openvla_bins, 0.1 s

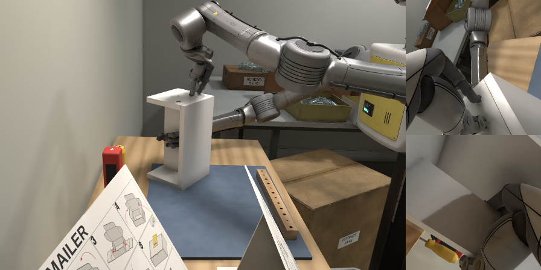R -122 20 1220, -68 25 -69, 73 29 -62, 20, tips 15 25 131, 23 66 131, 6 55 131, -11 65 131. L -21 -141 1184, -25 85 47, -56 27 -79, 11, tips 15 -31 135, 16 -70 136, 7 -47 80, -11 -44 71. Base. Camera 590, 6 -94 -35

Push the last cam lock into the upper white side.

128 128 128 128 128 128 11 128 128 128 128 128 128 128 128 128 128 128 128 128 123 126 128 128 128 29 128 128 128 128 128 128 128 128 128 128 128 128 128 128 128
